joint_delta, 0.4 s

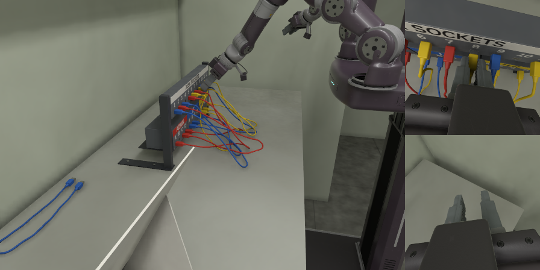R joints 55 -3 24 132 -9 -32 5, 318 -527 360, 55 -65 -53, -76 -65 0, 28. L joints -26 51 2 93 75 -17 -54, 613 -9 206, 66 -1 -75, -1 -100 1, 14. Torso joints 788. Base. Camera 301 1204 563, 23 -88 -41, -97 -25 -1

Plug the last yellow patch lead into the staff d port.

R497502500498506501496500 L508525480476536506455486 B500500500
